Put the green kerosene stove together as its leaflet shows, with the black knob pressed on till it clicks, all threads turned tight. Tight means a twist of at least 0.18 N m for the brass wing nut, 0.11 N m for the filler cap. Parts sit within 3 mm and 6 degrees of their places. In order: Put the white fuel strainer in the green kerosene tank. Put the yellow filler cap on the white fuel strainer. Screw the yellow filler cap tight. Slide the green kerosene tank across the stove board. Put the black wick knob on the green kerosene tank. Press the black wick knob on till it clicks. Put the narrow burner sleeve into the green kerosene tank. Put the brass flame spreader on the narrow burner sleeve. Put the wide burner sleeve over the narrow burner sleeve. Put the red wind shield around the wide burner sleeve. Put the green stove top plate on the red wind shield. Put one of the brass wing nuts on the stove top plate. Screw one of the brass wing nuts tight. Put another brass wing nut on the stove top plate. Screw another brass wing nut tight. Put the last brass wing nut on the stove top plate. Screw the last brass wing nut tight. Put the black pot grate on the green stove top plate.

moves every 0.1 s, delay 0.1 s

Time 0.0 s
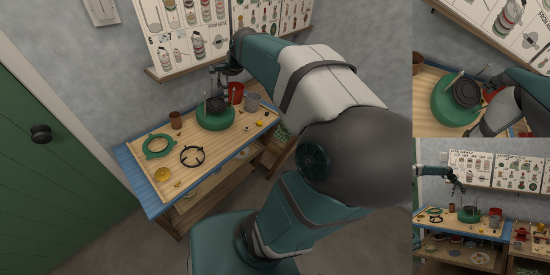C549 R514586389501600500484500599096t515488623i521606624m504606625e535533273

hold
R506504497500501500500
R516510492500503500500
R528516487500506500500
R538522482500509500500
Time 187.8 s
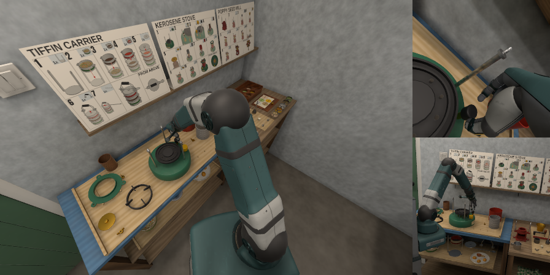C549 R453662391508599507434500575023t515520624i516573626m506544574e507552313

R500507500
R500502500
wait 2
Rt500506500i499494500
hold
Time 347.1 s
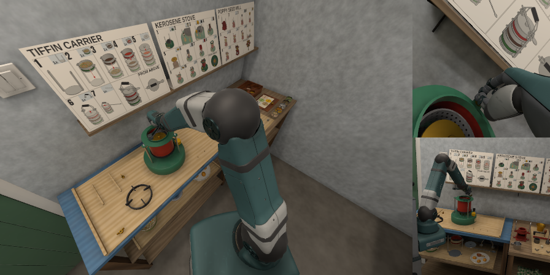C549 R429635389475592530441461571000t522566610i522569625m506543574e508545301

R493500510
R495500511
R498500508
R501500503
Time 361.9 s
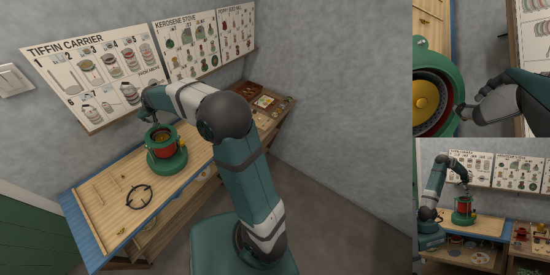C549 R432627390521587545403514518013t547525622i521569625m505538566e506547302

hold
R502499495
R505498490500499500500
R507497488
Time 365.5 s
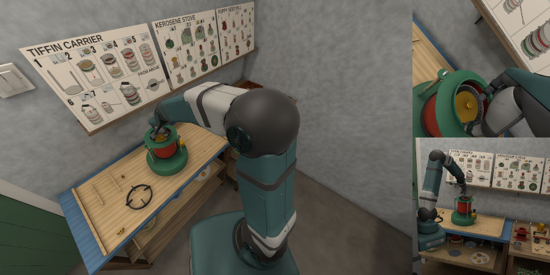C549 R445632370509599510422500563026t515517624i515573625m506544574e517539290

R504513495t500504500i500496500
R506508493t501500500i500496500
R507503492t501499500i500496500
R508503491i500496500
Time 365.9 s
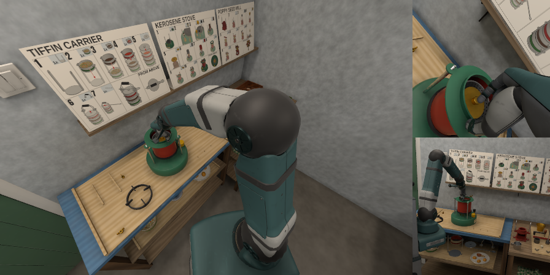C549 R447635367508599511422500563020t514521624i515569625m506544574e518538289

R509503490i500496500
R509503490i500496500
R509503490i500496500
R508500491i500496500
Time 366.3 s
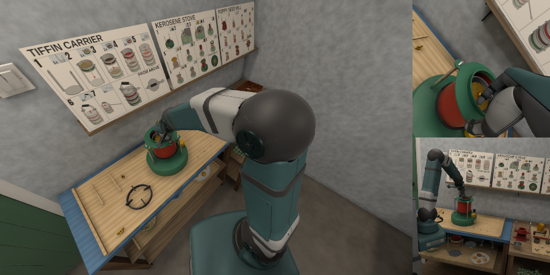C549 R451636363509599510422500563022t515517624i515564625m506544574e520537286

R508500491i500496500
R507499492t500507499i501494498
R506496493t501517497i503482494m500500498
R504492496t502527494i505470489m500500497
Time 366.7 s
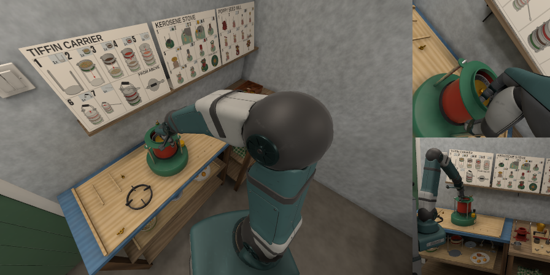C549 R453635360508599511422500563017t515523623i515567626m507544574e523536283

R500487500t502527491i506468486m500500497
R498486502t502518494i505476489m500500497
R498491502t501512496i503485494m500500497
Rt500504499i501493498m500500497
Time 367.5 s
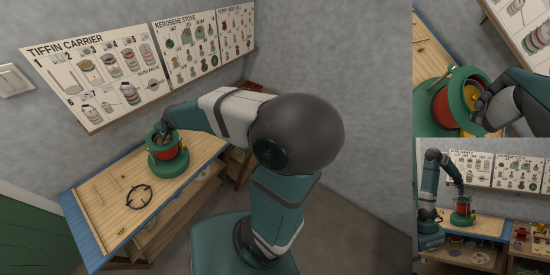C549 R452630361509599510422500563003t515533624i516557625m507544574e524535282

Rt500504500i500497500
Rt500505500i501495499
Rt511491500i503508501
Ri503508501
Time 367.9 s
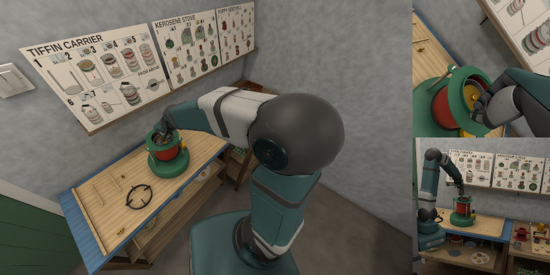C549 R452630361509599510422500563000t517535624i517555626m507544575e524535282

Rt510491500i503507501
Rt509496500i502507500
Rt509498500i502507500
Rt508499500i501507500
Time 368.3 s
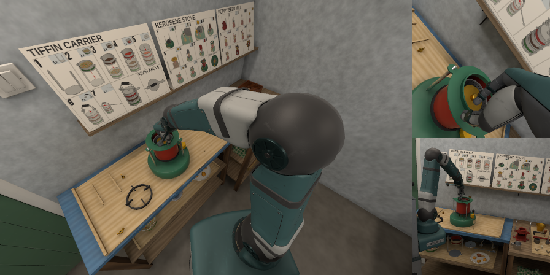C549 R452630361509599510422500563014t531526625i521565627m507544575e524535282

Rt508500499i501504499
Rt507500499i500501499
Rt507500498
Rt507500498
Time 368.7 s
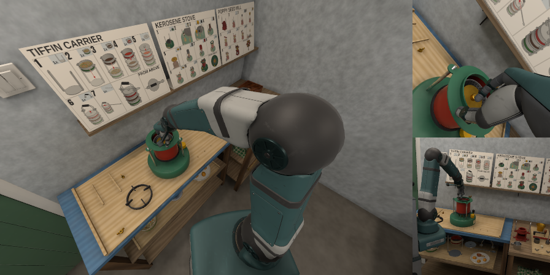C549 R452630361509599510422500563016t540525623i521568626m507544575e524535282

Rt506500498
hold
hold
R494499511501497497500t501500500
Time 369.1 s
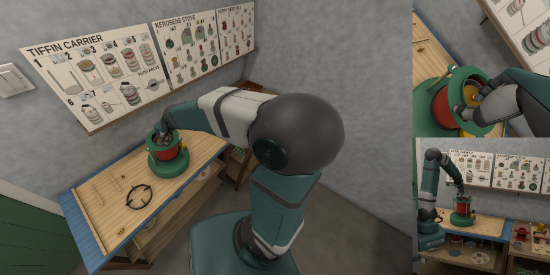C549 R452630361509599510422500563015t546526621i521568626m507544575e524535282

R487498524502494494500
R480499537502490491500
R476498546502488489500
R474497551503486488500
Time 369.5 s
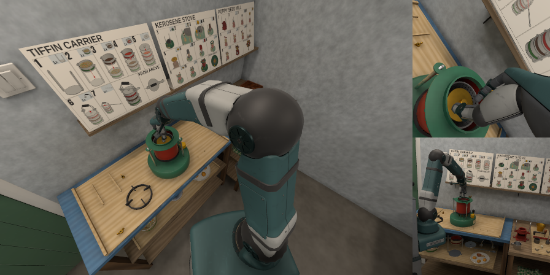C549 R445629375519597515415509552016t547526622i521568626m507544575e514540294

R474498551503485489500
R478500542502488491500
R484502531502491494500
R492507518502494497500i500501500
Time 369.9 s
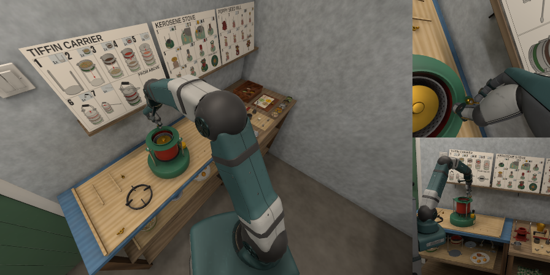C549 R436629393529593521409520536015t547526622i521568626m507544575e503551308

R497511507501498499500
R500508501
hold
hold
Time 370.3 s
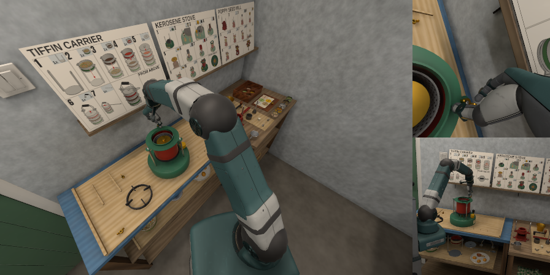C549 R435633395529593522409521535016t547526622i521568626m507544575e501553310

hold
R500500500t498516499i501493500
Rt497519498i500488498
Rt498519497i500487497
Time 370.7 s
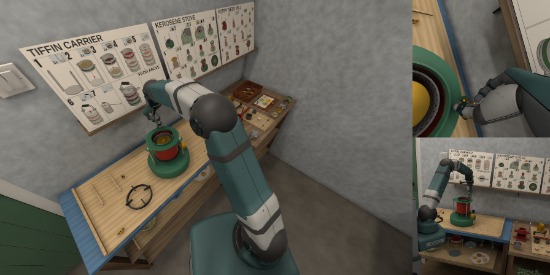C549 R435633395529593522409521535005t545533622i522563625m507544575e501553310

Rt497523494i499486496
Rt497525491i499485495
Rt497526490i499485494
Rt497526490i499486494
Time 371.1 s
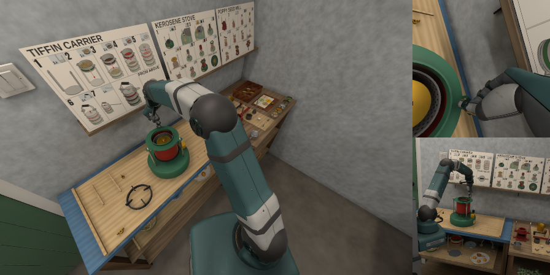C549 R435633395530593522408521534000t543538622i522560625m507544575e501553310

hold
Rt497524490
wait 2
Rt511488497i500507500
Rt511489496i499507499
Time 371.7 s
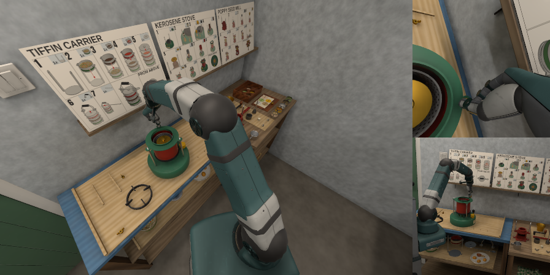C549 R435633394530593523408521534000t542539622i522559624m507544575e501553310

Rt511490496i499507499
Rt509487496i500508499
Rt502492500i500505501
Rt503489501
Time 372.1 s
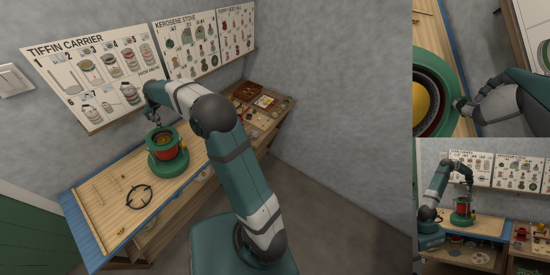C549 R435632395529593522409520535013t553528618i522568623m507544575e501553310

Rt504491501i500500501
Rt504494502
Rt502494502
Rt498494504
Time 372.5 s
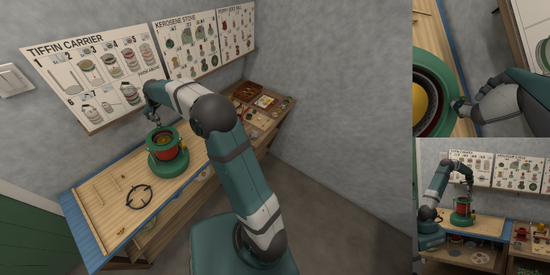C549 R435632395529593522409520535014t554528619i522569624m507544575e501553310

Rt493490504
Rt491488504
R501501499501498499500t492489502
R500500498502493497500t497495500
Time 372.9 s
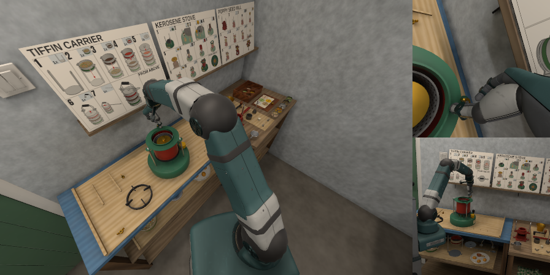C549 R435633395529593523408521534023t545518624i522569624m507544575e501553310

R500501498504489495500t504503497
R499501498504487495500t505508498i500500501
R499500498504489495500t503507499
R499499499502493497500t501508499
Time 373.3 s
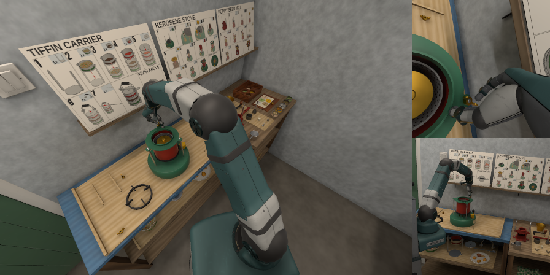C549 R435633395531590532406525522020t547522622i522569625m507544575e501553310

Ri500499500
R500500500t499502500
Rt499499500
Rt498504501i499493500
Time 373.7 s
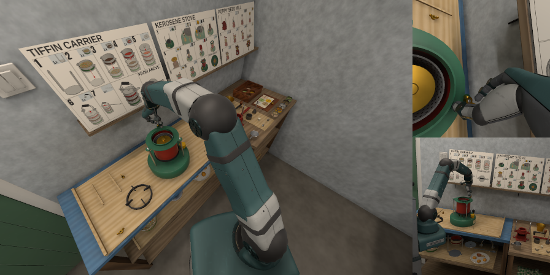C549 R435633395531589534405526518014t547527621i522569625m507544575e501553310

Rt497519498i500489499
Ri500489498
Rt498517497i500488497
Rt498511497i499487496
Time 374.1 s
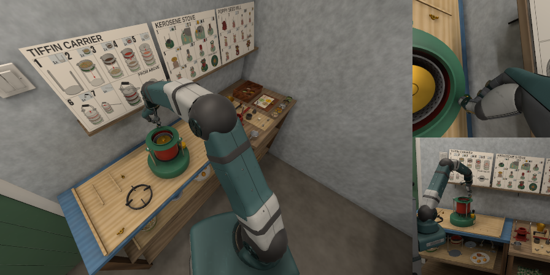C549 R435633395531589534405526518000t545541621i522559624m507544575e501553310

Rt497517493i499487495
Rt497522490i499486494
Rt496526488
Rt496527486
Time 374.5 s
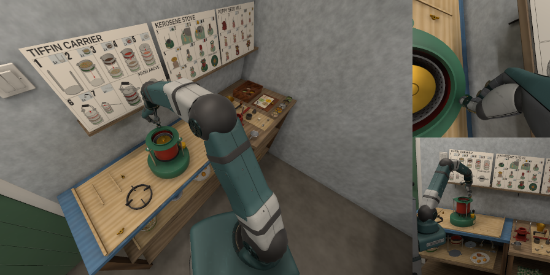C549 R435633394531589534405527518000t544542621i522558624m507544575e501553310

Rt496528485
Rt496528484
hold
hold
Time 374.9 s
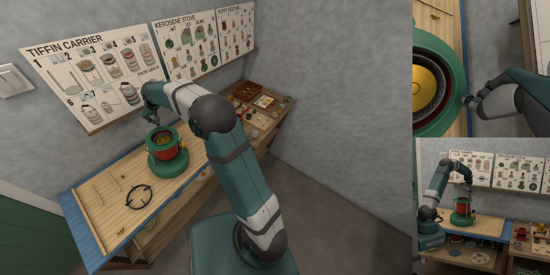C549 R435633394531589534405527517000t543545619i522558624m507544575e501553310

hold
Rt511485499i500507500
Rt512486498i499507500
Rt512485497i498507499
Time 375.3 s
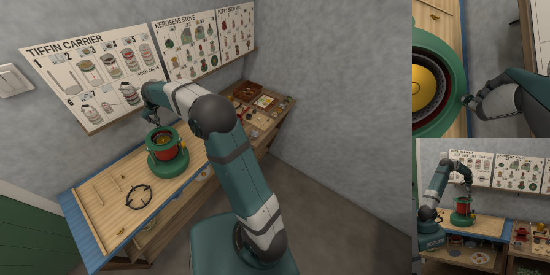C549 R435633394531589534405527518000t551538618i522562624m507544575e501553309

Rt508483498i499508499
Rt503482501i501506500
Rt502478502i501504501
Rt505481501i501501501
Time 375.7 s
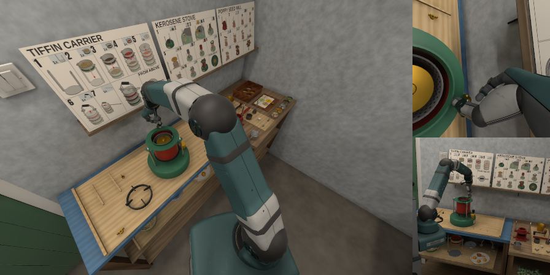C549 R435632395531589534405526518017t552525619i522570624m507544575e501553310

Rt504485501
Rt504492501
Rt504499501
Rt504501500
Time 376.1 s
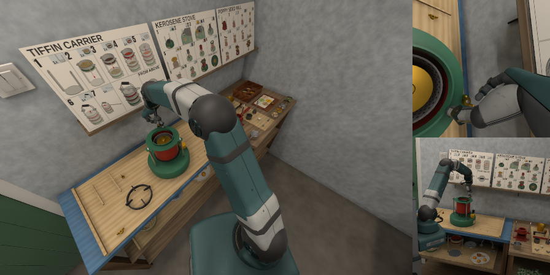C549 R435632395531589534405526518026t550516622i522570624m507544575e501553310

Rt503500500
R500500499t501499500
R501495499t500498501
R501490499t499499501
R501488500t498499501
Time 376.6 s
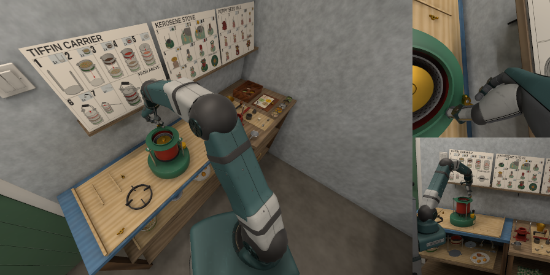C549 R435630395531589534405526518027t550515623i522570624m507544575e501553309

R500490500t494500502i500499501
R500494500t493500502i499499501
R500497500t494500501
hold
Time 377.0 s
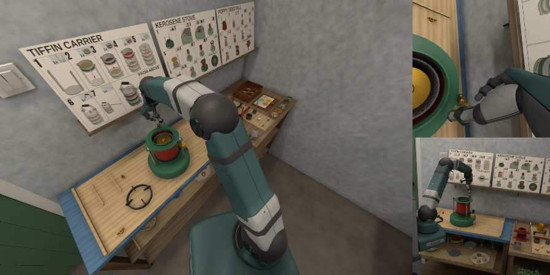C549 R435628395531589534405526518026t543515625i521569625m507544575e502552309

hold
Rt500499498i500493500
Rt504497497
Rt506498496i500492500
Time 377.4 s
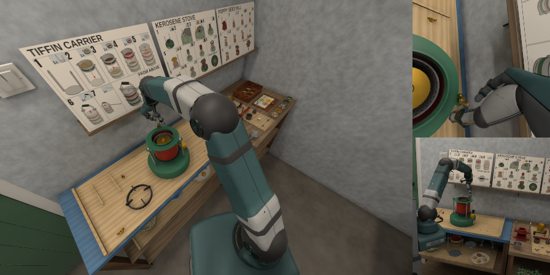C549 R435628395531589534405526518024t543515624i521564625m507544575e502552309

hold
Rt503500499
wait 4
Rt499512500i500508500
hold
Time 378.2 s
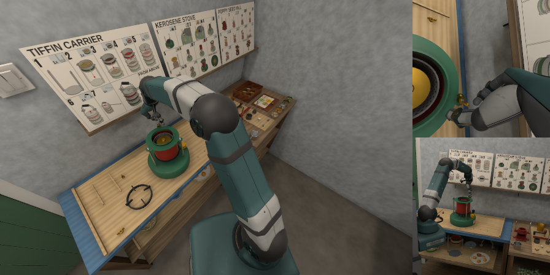C549 R435628395531589534405526518023t548514621i521560625m507544575e502552309

Ri500507500
Rt499504500
hold
Ri500501500
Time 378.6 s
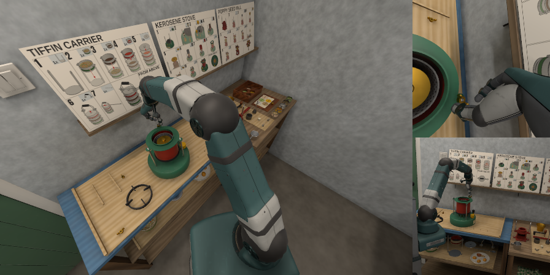C549 R435628395531589534405526518016t547525622i521569625m507544575e502552309

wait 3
R501500501499506503500
R502501501497512507500
R504501501496519511500
R505501501495523513500
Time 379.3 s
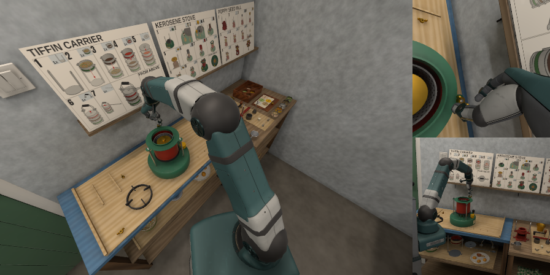C549 R436628395528592526408519533016t547525622i521569625m507544575e503551308

R505503501495522512500
R504506501496517510500
R502509501498510506500
R501511500
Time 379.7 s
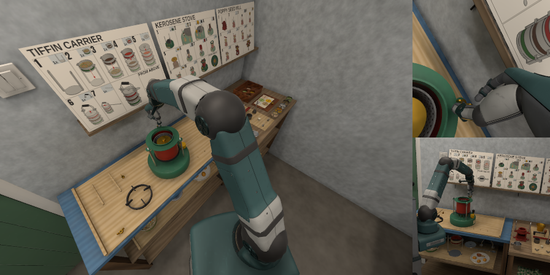C549 R437630395520597514417509554016t547525622i521569625m507544575e505550308

R501509500
R500504500
R500501500500500500500
hold
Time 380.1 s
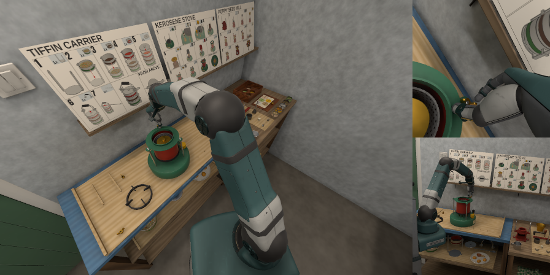C549 R437633395519597514417509555016t546525622i521569625m507544575e504551308

Rt504499499i500493500
Rt507502498i501488498
Rt505517497i501488497
Rt503518496i499487496
Rt497514498i499487495
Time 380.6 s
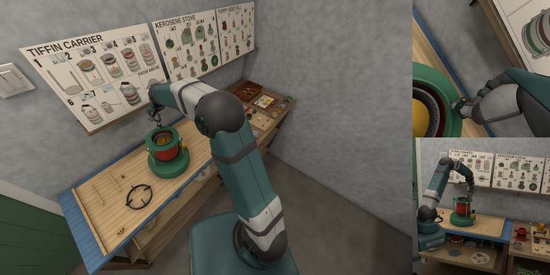C549 R437633395520597514417509555004t552533620i522560624m507544575e504551308

Rt493508500i498487495
Rt491505501i499487494
Rt492506501i499488495
Ri499489496
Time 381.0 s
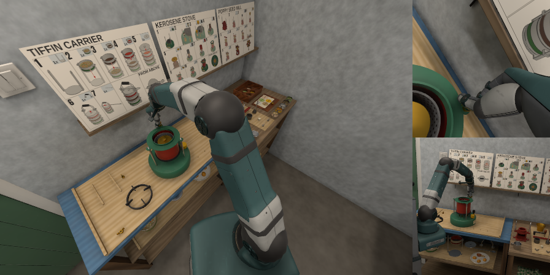C549 R437633395519597514417509555000t547543619i521550621m507544575e504551308

Rt498505499i499491497
Rt500503499i499491497
Ri500491496
Ri499491495
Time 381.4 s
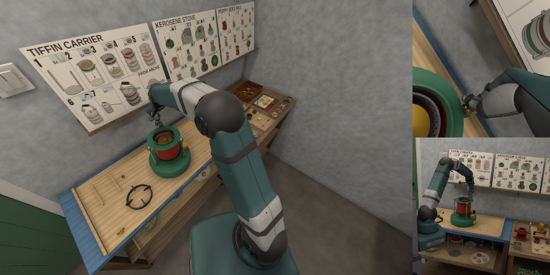C549 R437633395519597514417509555000t543549618i521545620m507544575e504551308

R502500499t499489504i499504502
Rt503482503i504510504
Rt503483502i502510504
Rt503484501i500509502
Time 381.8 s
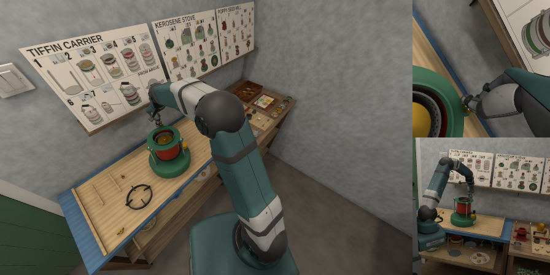C549 R437633395519597514417509555000t545541620i523546621m507544575e505550308

Rt502484500i500511503
Rt502486500i499512503
Rt500494501i498513503
Rt500499501i498512502
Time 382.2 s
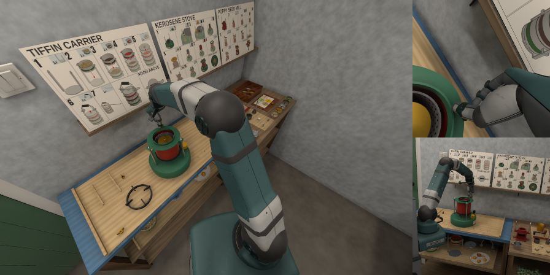C549 R437633395519597514417509555012t547524621i522559624m507544575e505550308

Rt503501501
Rt502502501i500504501
Rt502502500
Rt502500500
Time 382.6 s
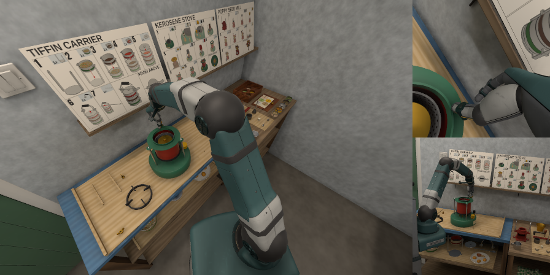C549 R437633395520597514417509555015t548527622i521569626m507544575e504550308

Rt502498499
R500499500500499499500t502495499
R501499502501494495500t502494498
R502499503501487491500t502493498
R502500503502481487500t502493498
